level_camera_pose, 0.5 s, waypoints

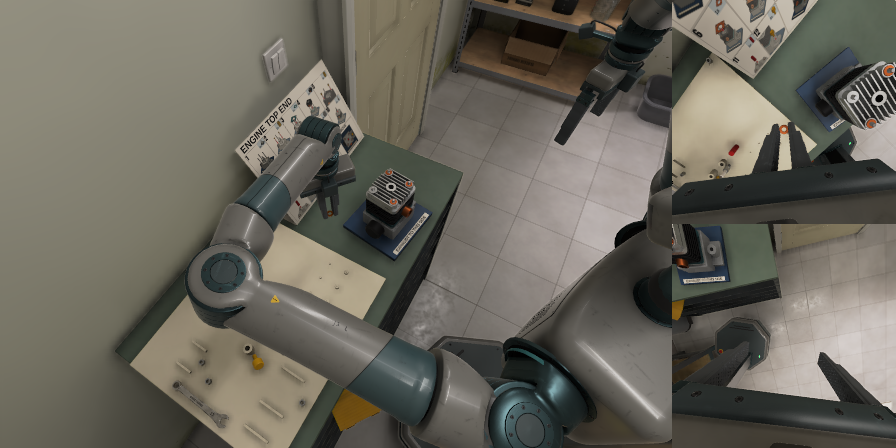R 524 661 648, 0 100 0, 79 0 62, 128. L -68 789 514, 0 100 0, 94 0 33, 16. Base. Camera 988, -6 86 52, 100 6 0
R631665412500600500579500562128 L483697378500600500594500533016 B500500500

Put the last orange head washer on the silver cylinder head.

L508691396500600500594500533000
